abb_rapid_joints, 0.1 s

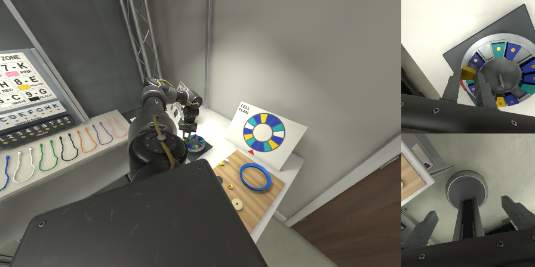R joints 117 11 -89 143 -72 20 -134, 304 -87 332, 0 0 -100, 0 -100 0, 110. L joints 75 87 -103 76 -73 -1 -35, 254 737 98, -19 8 -98, 89 -40 -21, 24. Torso joints 855. Base. Head 67 41. Camera 83 79 719, 29 69 -66, 92 -39 0
T_ROB_R: MoveAbsJ [116.5,10.6,-88.6,143.4,-71.9,20.1,-133.6], vmax, fine, tool0;
T_ROB_R: g_MoveTo 110.0;
T_ROB_L: MoveAbsJ [74.7,87.4,-102.8,75.9,-72.6,-0.7,-34.6], vmax, fine, tool0;
T_ROB_L: g_MoveTo 24.2;
Set_torso [855.3];
Set_base [0.0,0.0,0.0];
Set_head [67.0,41.1];

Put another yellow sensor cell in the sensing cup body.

T_ROB_R: MoveAbsJ [116.6,10.5,-88.6,143.4,-71.9,20.1,-133.5], vmax, fine, tool0;
T_ROB_L: MoveAbsJ [74.4,87.3,-103.0,76.0,-72.1,-0.8,-34.6], vmax, fine, tool0;
T_ROB_L: g_MoveTo 17.2;
